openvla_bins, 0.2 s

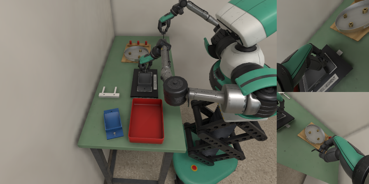R 181 -432 1164, 1 71 71, -100 -4 5, 0, tips 15 39 124, 24 53 125, 6 53 125, -10 43 56, -22 41 51. L 47 -145 1040, 2 70 71, 95 21 -24, 2, tips 15 -37 124, 24 -53 126, 6 -56 125, -10 -41 63, -21 -39 57. Base. Camera 695, -2 -71 -71

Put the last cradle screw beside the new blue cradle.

128 128 128 128 128 128 0 128 128 128 128 128 128 128 128 128 128 128 128 128 128 128 128 125 125 128 128 128 0 128 128 128 128 128 128 128 128 128 128 128 128 128 128 128 128 128 128
